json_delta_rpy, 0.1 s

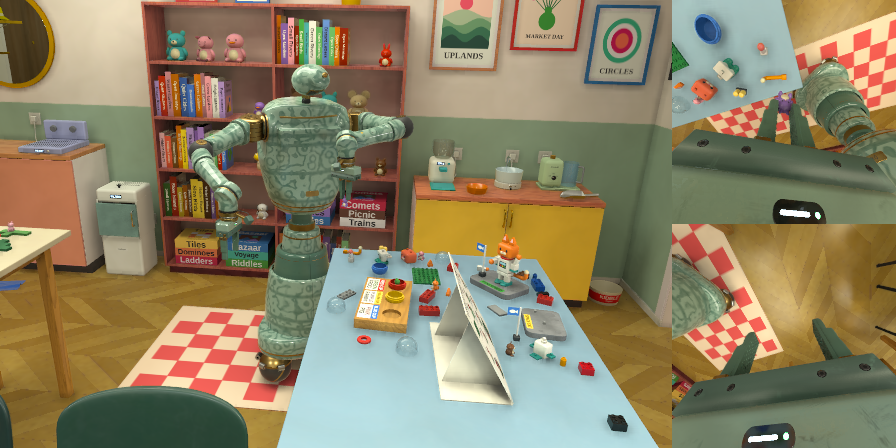R 528 -431 881, -1 0 -100, 81 -58 -1, 76. L 450 31 1021, 0 0 -100, -86 -52 0, 17. Base. Camera 2272 -732 1590, -88 35 -33, 36 93 2

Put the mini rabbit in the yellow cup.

{"left": {"grip": 0.11}, "base": {"forward": 1.3, "left": -1.7, "turn_left": 0.1}}
